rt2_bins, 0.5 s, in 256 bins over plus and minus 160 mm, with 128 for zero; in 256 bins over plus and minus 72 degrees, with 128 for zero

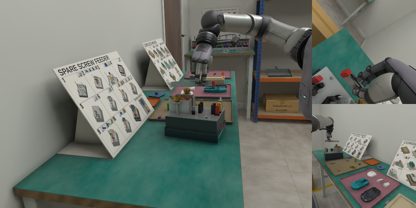R 388 -83 187, 12 0 -99, 16 99 2, 5, tips 12 29 104, 21 46 106, 5 48 106, -8 36 47. Base. Camera 311 701 369, 27 -91 -30, -96 -26 -6

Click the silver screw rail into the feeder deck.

0 123 120 106 129 128 127 255 129 128 128 128 128 128 128 127 128 128 128 128 128 128 128
